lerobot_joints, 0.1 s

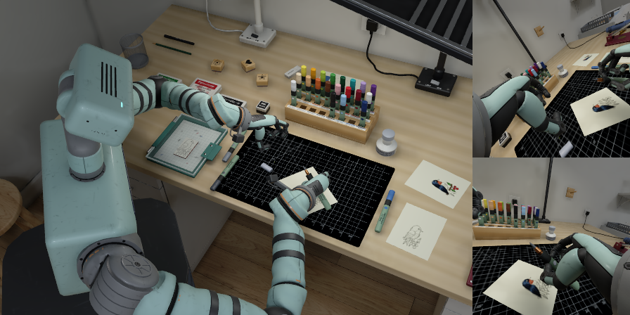R joints 62 33 -60 99 32 -51 105, 562 59 88, 10 63 -77, 97 9 21, 4, tips 14 27 90, 17 50 91, 5 38 53. L joints 39 52 -30 133 52 -103 114, 504 178 137, 26 -26 -93, -94 -28 -19, 22, tips 13 -16 91, 13 -63 92, 5 -37 62. Torso joints 187. Camera 239 -739 1195, 11 65 -75, 96 -27 -10
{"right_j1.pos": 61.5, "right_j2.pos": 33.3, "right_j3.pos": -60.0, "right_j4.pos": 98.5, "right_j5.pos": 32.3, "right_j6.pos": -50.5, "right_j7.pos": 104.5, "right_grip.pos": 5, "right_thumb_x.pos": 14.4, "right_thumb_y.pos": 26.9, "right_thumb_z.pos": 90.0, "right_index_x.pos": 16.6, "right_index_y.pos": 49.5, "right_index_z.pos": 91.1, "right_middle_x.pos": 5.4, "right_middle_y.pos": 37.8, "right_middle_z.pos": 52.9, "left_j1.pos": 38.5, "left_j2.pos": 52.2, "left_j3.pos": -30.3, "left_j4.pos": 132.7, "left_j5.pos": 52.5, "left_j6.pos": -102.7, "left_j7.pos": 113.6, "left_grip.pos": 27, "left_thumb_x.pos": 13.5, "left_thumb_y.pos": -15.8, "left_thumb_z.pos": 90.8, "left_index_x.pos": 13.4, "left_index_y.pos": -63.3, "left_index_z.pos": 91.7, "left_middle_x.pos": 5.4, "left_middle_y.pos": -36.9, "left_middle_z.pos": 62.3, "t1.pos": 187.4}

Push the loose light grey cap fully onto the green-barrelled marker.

{"right_j1.pos": 61.3, "right_j2.pos": 34.6, "right_j3.pos": -59.8, "right_j4.pos": 99.6, "right_j5.pos": 33.0, "right_j6.pos": -50.5, "right_j7.pos": 104.3, "right_grip.pos": 0, "right_thumb_x.pos": 16.3, "right_thumb_y.pos": 38.8, "right_thumb_z.pos": 84.7, "right_index_x.pos": 17.5, "right_index_y.pos": 38.6, "right_index_z.pos": 85.3, "right_middle_x.pos": 5.4, "right_middle_y.pos": 37.8, "right_middle_z.pos": 52.9, "left_j1.pos": 41.3, "left_j2.pos": 46.7, "left_j3.pos": -34.8, "left_j4.pos": 131.1, "left_j5.pos": 60.5, "left_j6.pos": -128.4, "left_j7.pos": 126.3, "left_grip.pos": 27, "left_thumb_x.pos": 13.5, "left_thumb_y.pos": -13.8, "left_thumb_z.pos": 90.8, "left_index_x.pos": 13.4, "left_index_y.pos": -61.3, "left_index_z.pos": 91.7, "left_middle_x.pos": 5.4, "left_middle_y.pos": -36.9, "left_middle_z.pos": 62.2, "t1.pos": 187.4}
